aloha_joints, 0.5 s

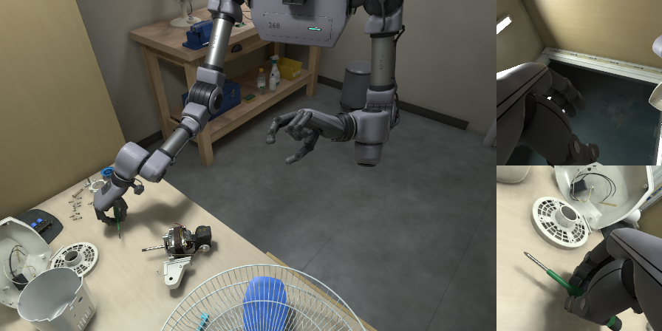R joints 27 5 56 -24 -57 49, 608 -385 46, -3 -2 -100, 74 -67 -1, 11, tips 15 32 124, 21 58 125, 5 58 126, -12 43 55, -28 40 51. L joints 1 11 109 -87 49 72, 497 96 360, 82 -44 -37, 7 72 -69, 45, tips 15 -17 124, 23 -77 125, 5 -77 125, -11 -40 66, -27 -38 60. Torso joints 512. Base. Camera 1041 263 797, -69 -32 -65, -38 92 -4
[0.012, 0.184, 1.908, -1.527, 0.851, 1.248, 0.47, 0.015, -0.017, 0.124, 0.023, -0.077, 0.125, 0.005, -0.077, 0.125, -0.011, -0.040, 0.066, -0.027, -0.038, 0.060, 0.473, 0.082, 0.971, -0.417, -1.002, 0.848, 0.11, 0.015, 0.032, 0.124, 0.021, 0.058, 0.125, 0.005, 0.058, 0.126, -0.012, 0.043, 0.055, -0.028, 0.040, 0.051, 0.512, 0.000, 0.000, 0.000]

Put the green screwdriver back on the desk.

[0.013, 0.183, 1.908, -1.526, 0.852, 1.248, 0.47, 0.015, -0.016, 0.124, 0.023, -0.077, 0.125, 0.005, -0.077, 0.125, -0.011, -0.040, 0.066, -0.027, -0.038, 0.059, 0.504, 0.076, 0.812, -0.474, -0.884, 0.924, 0.00, 0.017, 0.049, 0.119, 0.020, 0.050, 0.122, 0.005, 0.049, 0.122, -0.012, 0.043, 0.056, -0.027, 0.040, 0.051, 0.512, 0.000, 0.000, 0.000]
